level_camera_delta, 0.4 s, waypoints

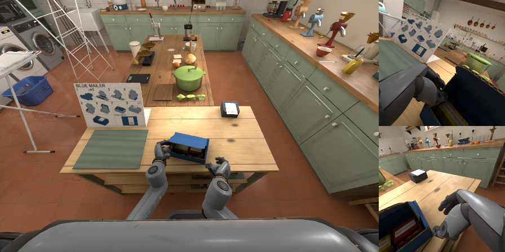R 123 624 254, -36 73 59, 91 12 40, 40, tips 17 19 123, 26 75 125, 6 75 124, -13 40 67. L -106 632 368, 56 51 65, 76 0 -65, 1, tips 17 -38 124, 24 -57 126, 6 -54 125, -14 -43 57. Head -1 52. Camera 1502, 0 78 62, 100 0 0

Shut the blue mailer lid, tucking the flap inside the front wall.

R532429526473460484499t500499500i500500500m500500500r500500500 L501504500499501500499t502487496i499513496m500505498r500500500
